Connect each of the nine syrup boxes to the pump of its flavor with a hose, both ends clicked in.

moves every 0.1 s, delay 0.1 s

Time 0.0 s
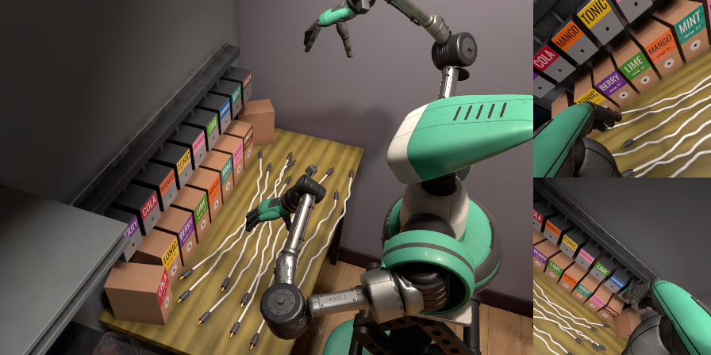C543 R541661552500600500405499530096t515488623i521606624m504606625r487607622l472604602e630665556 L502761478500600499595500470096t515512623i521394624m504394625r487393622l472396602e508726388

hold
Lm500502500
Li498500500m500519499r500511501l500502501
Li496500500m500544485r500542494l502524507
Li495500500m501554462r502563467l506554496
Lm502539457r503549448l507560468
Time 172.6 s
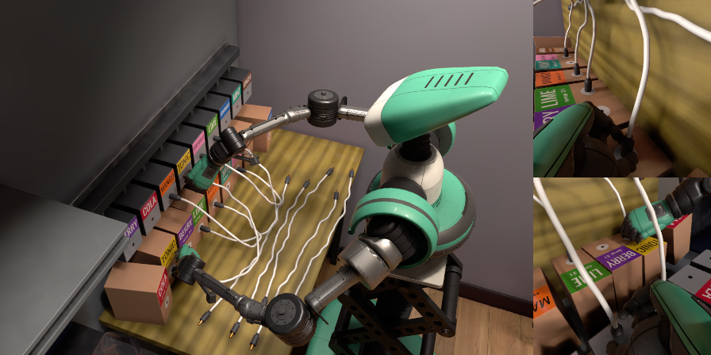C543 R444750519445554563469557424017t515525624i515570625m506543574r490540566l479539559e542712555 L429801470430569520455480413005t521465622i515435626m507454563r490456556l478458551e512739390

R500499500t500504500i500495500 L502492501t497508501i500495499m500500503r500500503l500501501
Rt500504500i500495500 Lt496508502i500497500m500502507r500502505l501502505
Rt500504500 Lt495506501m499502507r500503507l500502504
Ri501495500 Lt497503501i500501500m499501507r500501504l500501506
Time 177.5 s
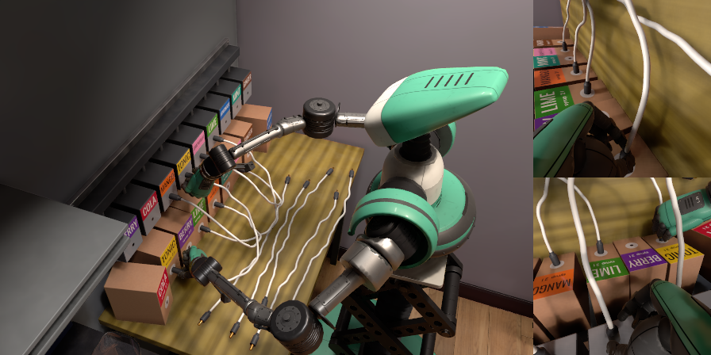C543 R443749517451537579480584449016t515525624i515568625m507544574r491540566l479539560e537709538 L434802469426566514465480409000t516464623i518444625m506457571r490460563l479461557e515738385

L493497502498500501500t504466483i506534480m500500497r500500497l500500498
L489496503494500503500t503469485i506531483m500500497r500500497l500500498
L486496505490500505500t504465482i507534480m500500497l500500498e489494512
L485496506487500506500t504461479i508537477m500500497r499499498l500499498
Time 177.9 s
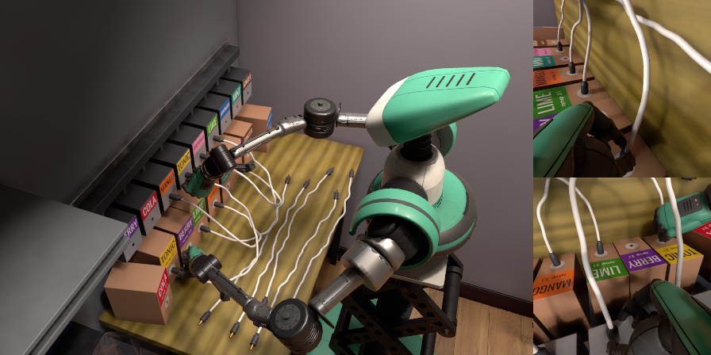C543 R444748517451537579480584449016t515525624i515568625m507544574r491540566l479539560e537709538 L434802469425566511465474410000t517465624i517445624m506456567r491460559l479460554e514737386

L482495507485500507500m500500497
L481495506485500508500m500500497r500499498l500499499
L481495506486500509500t502460478m500499498r500499499l500499499
L482495505490499508500
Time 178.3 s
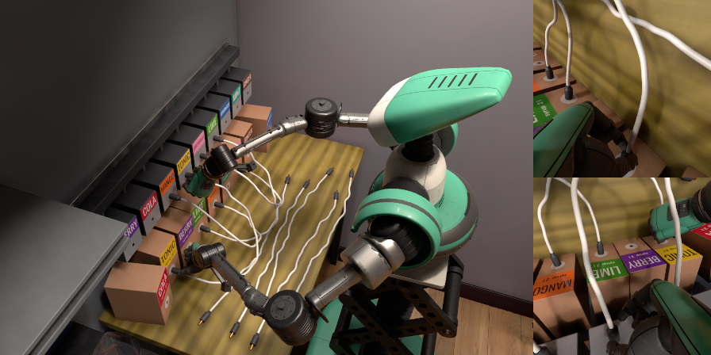C543 R444748517451536579480583449016t515525624i515568625m507544574r491540566l479539560e537709538 L434802469421562498466454418000t520465624i517446624m506456564r490459557l479459552e510736390

L484496503493499506500t501461479i507535478
L490497501t498472487i504524487m500500502r500500502l500500501
L496499500t496493497i500502498m500501507r500501506l500501503
L499499500t495508500i498487501m500501506l501502507
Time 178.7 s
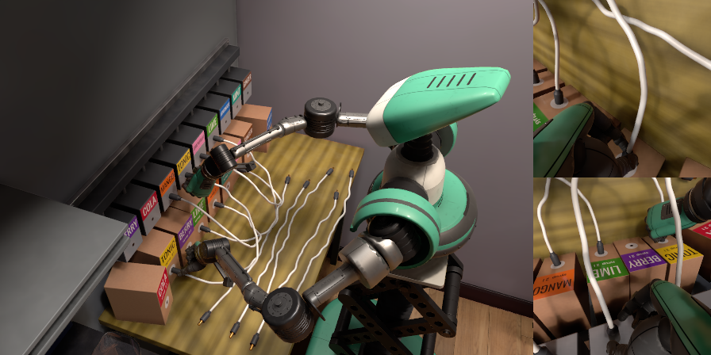C543 R444748517451537579480583449016t515525624i515568625m507544574r491540566l479539560e537709538 L434802470419558492468445422000t520466624i517446624m506456564r490459558l478459552e509736392

L500498500500500502500t494509500i497485501l500501504
L502495503t494510501i498485502m500500502r500500502
L504494503i499494501m500500502r500500502l500500502
Lt500501500i500500501m500500502r500500502l501501503
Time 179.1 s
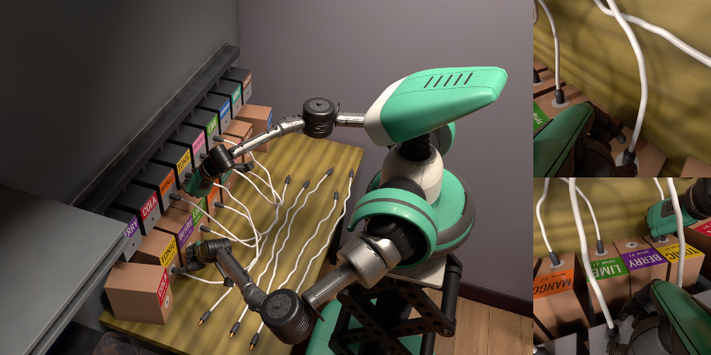C543 R443749517451537579480584449016t515525624i515568625m507544574r491540566l479539560e537709538 L434801470418556493469445422017t514476624i515430625m507456570r490460563l478460557e510736391

L501498501i500502500m500500502r500500502
Lt501498500m500500502
Lm500500502r500500501
L500499500m500500502
R502496494 L504493501
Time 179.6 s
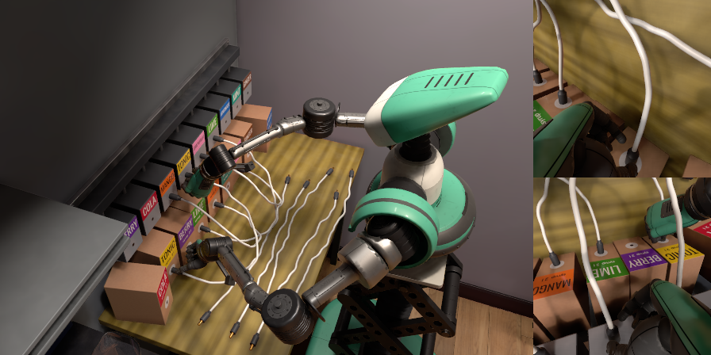C543 R443749517451537579480584449016t515525624i515568625m507544574r491540566l479539560e537709538 L435800470418556492470445422016t515475624i515431626m507457573r490460566l479461560e510736391

R505490485e499492492 L510485502500499500500
R510483481499501500500e500488495 L512473498501498500500
R515478483498501501500 L508461489501497500500
R519476490497501501500 L502453480502495499500
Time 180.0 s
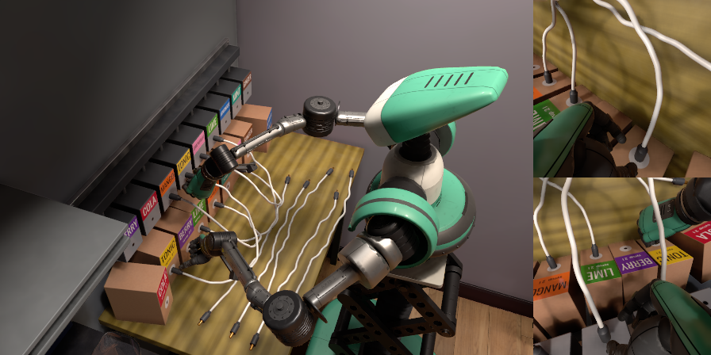C543 R446744512451537579480583448016t515525624i515568625m507544574r491540566l479539560e537706536 L438793470418556491471445421015t515474625i515431626m507457574r490460566l479461560e510734388

R521474496496502502500 L497449474502494499500
R522475503496503502500 L492449470503493499500
R522476506496503502500 L490450468502492499500
R523477509496502502500 L488450467503492499500
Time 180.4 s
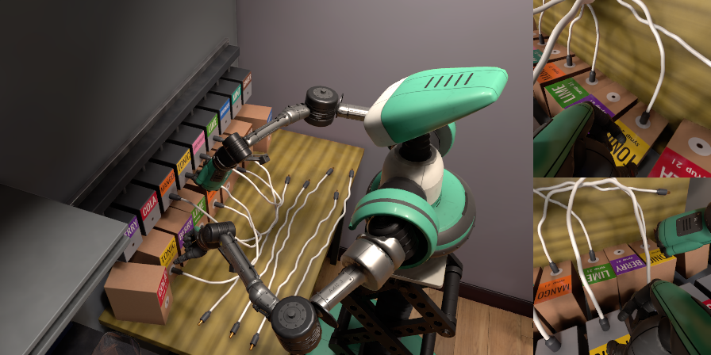C543 R454735510452540578476579444016t515525624i515568625m507544574r491540566l479539560e538702543 L437773459419557487477448417015t515474625i515431626m507457574r490460566l479461560e514726379

R523478511495502502500 L486451467503492499500
R524478514494503502500 L485452466503491499500
R525478516494503502500 L484452467503490499500e506482491
R527479520494504502500 L483453468504489500500
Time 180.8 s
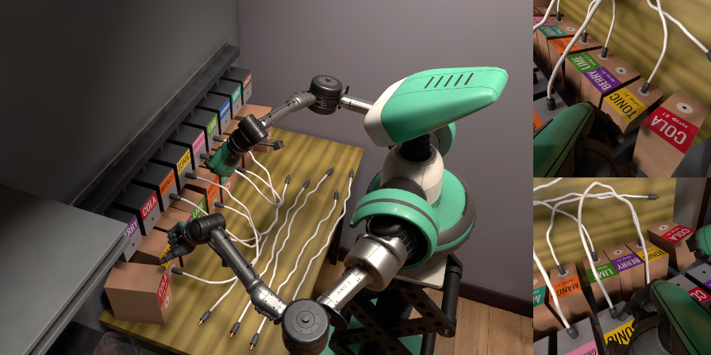C543 R464726515453544576472574439016t515525624i515568625m507544574r491540566l479539560e542699554 L432753445422559480486452413015t515474625i515431626m507457574r490460566l479461560e517719373

R530480524494504503500 L480453468504488500500
R531484528493505503500 L481460474504488500500
R531488532492505503500e526501538 L482468483505488500500
R530495536492506504500 L484482496505487500500
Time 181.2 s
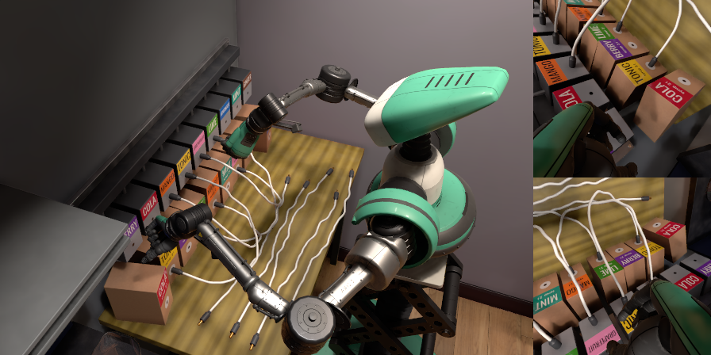C543 R476719525454549574465567434016t515525624i515568625m507544574r491540566l479539560e549698568 L425736433426561472500458409015t515474625i515431626m507457574r490460566l479461560e518713372

R530502540492506504500 L486496507505487501500
R529511543492507504500 L490511519505487501500
R528519546491509505500 L494524527505487501500
R526527546492510505500 L499533531505488502500
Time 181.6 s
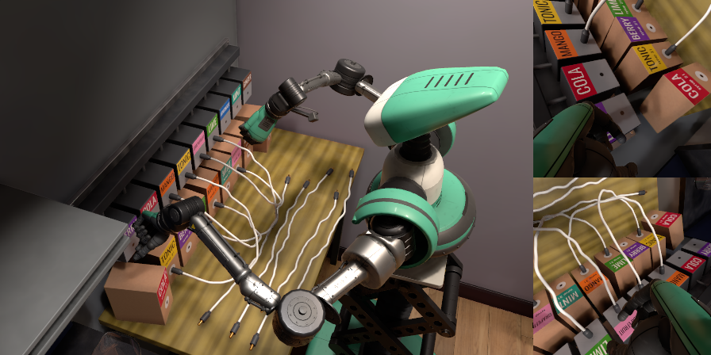C543 R488721541457555572456556430016t515525624i515568625m507544574r491540566l479539560e563702584 L420736437432564463517465408015t515474625i515431626m507457574r490460566l479461560e514714377

R523532545493511505500 L503537531505488503500
R521536543493512505500 L508538525505489502500
R519538541493514506500e548514517 L511535517506489502500
R518540538494516506500e545511513 L514531507506489502500
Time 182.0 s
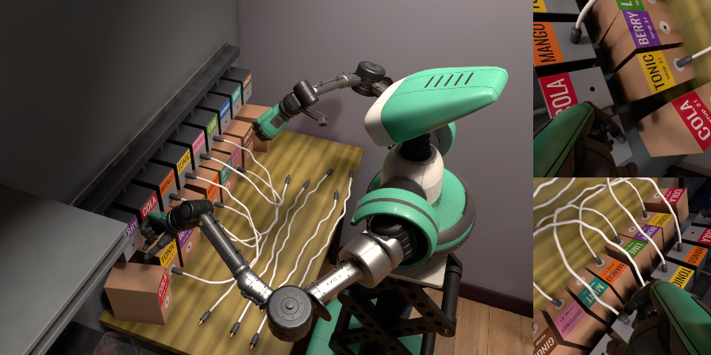C543 R497734559464559572441545433016t515525624i515568625m507544574r491540566l479539560e583711596 L421751447437565457533472410015t515474625i515431626m507457574r490460566l479461560e510720382

R517541534494518506500 L516528501505488503500
R516542530494519506500 L517525495504488503500
R514542526495519507500 L518524492504489502500
R512540522496519507500 L519522491504490502500
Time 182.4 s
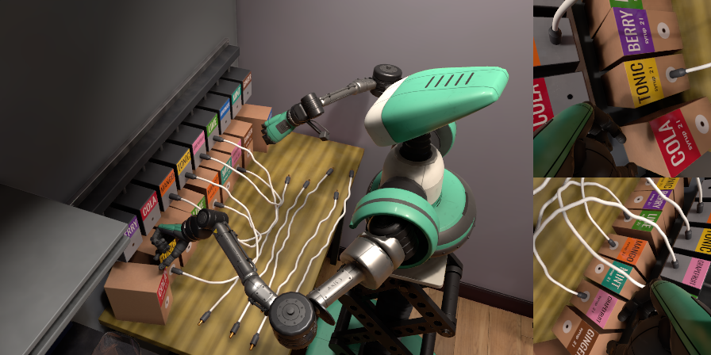C543 R504751573477563574422534447016t515525624i515568625m507544574r491540566l479539560e599716600 L428762447442566451548479415015t515474625i515431626m507457574r490460566l479461560e512724381

R510538517497519507500 L519522491504490503500
R509536514498519507500 L518522491504490503500e507502492
R508536511498519507500 L518522492504490502500
R508535508498520507500 L518522493503490502500
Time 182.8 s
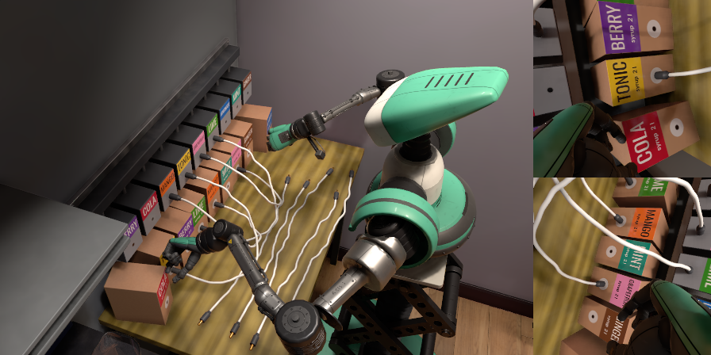C543 R509767580490565576408523469016t515525624i515568625m507544574r491540566l479539560e604721600 L435771444447566447560486422015t515474625i515431626m507457574r490460566l479461560e516726377

R508534506499520507500 L518524494503490502500
R508534505499520507500e489515495 L518525495503490503500
R508535503500519507500 L519526495503490503500
R509534502500519508500 L521529495503490503500
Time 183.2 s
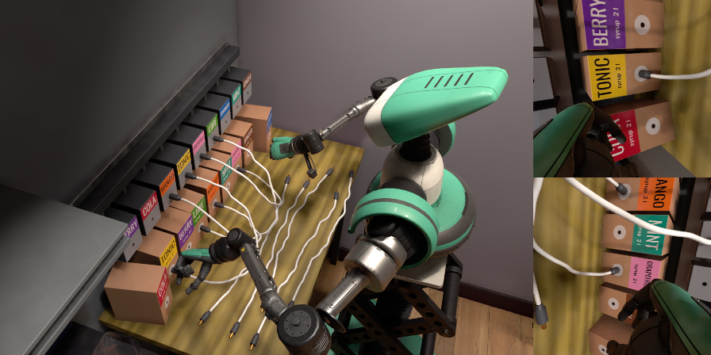C543 R513781582505566575401513495016t515525624i515568625m507544574r491540566l479539560e601727598 L443781441452567443571492430015t515474625i515431626m507457574r490460566l479461560e518729376

R510535501501518508500 L522532495503490504500
R510530501501516507500 L521531496502490504500
R510526501501512506500 L519528497502491503500
R507516501501508504500 L513520498501494502500
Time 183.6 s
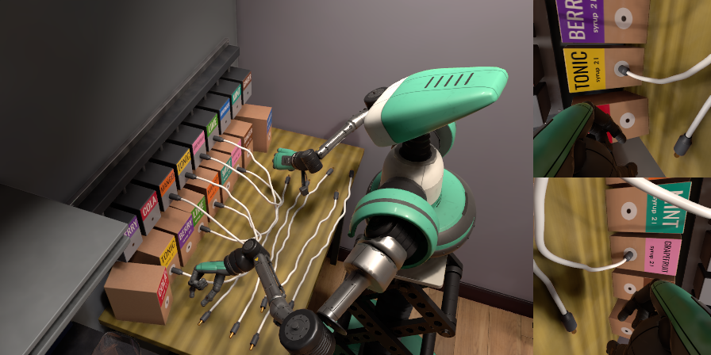C543 R517794583516567573402503519016t515525624i515568625m507544574r491540566l479539560e597735595 L451793439457567439581498441015t515474625i515431626m507457574r490460566l479461560e520735377

R504508500 L506509499
hold
hold
hold
Re503504498
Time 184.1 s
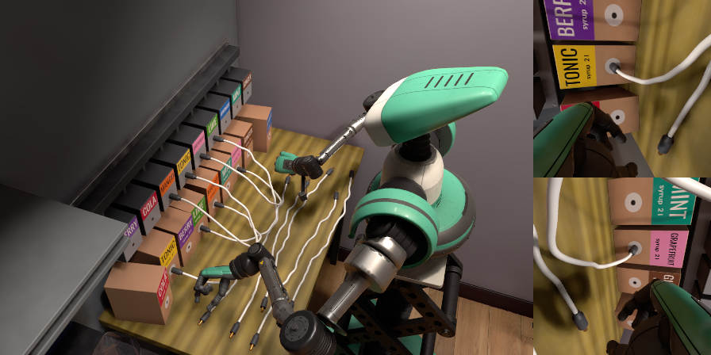C543 R519797583518567572403500524016t515525624i515568625m507544574r491540566l479539560e597738594 L454797439458567438583500444015t515474625i515431626m507457574r490460566l479461560e520738378

Re509514495
Re514522491 L501500500
R500500500e516526489
Re516525486
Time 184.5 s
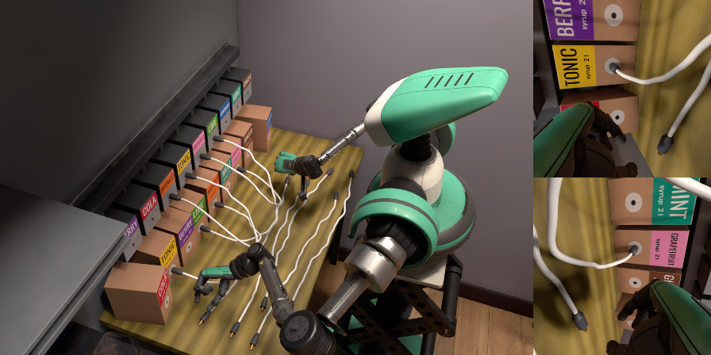C543 R518797583518567572403500524016t515525624i515568625m507544574r491540566l479539560e600743592 L454797439458567438583500444015t515474625i515431626m507457574r490460566l479461560e520738378

Re516526484
R500500499e516527482
Re515528479
R500499500500500501500e515528476
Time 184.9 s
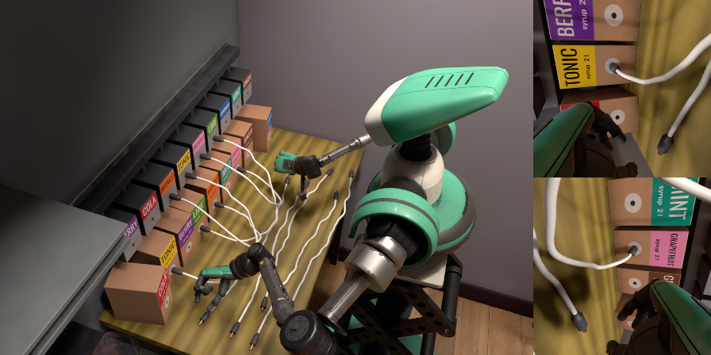C543 R518797583518567572403501524016t515525624i515568625m507544574r491540566l479539560e606753586 L454797439458567438583500444015t515474625i515431626m507457574r490460566l479461560e520737378

Re515528472
R500500500e514529468
Re512528464
Re511527461
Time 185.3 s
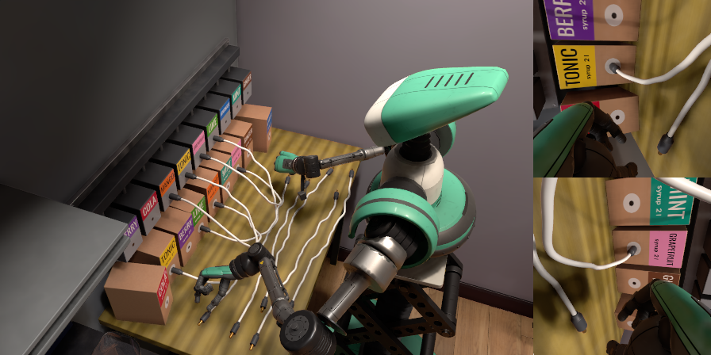C543 R518797583518567572403500524016t515525624i515568625m507544574r491540566l479539560e612765575 L454797439458567438583500444015t515474625i515431626m507457574r490460566l479461560e520738378

R499499500e509526457
Re507523455
Re504514468
R501500500
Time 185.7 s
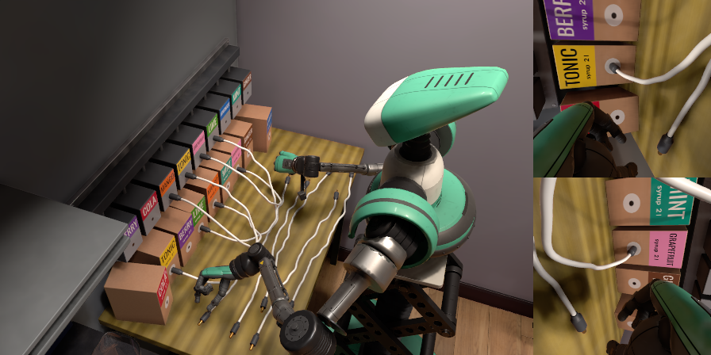C543 R518797583518567572403500524016t515525624i515568625m507544574r491540566l479539560e616775558 L454797439458567438583500444015t515474625i515431626m507457574r490460566l479461560e520738378

hold
R500500500
hold
hold
Le503504499
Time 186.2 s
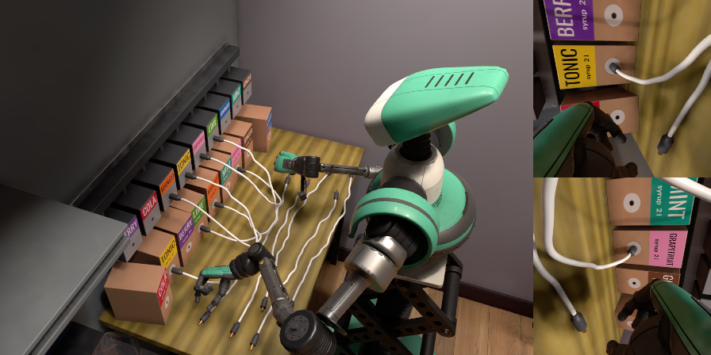C543 R518797583518567572403500524016t515525624i515568625m507544574r491540566l479539560e616776554 L454797439458567438583500444015t515474625i515431626m507457574r490460566l479461560e520737378

Le509513499
Le514520499
Le517523500
Le518524501
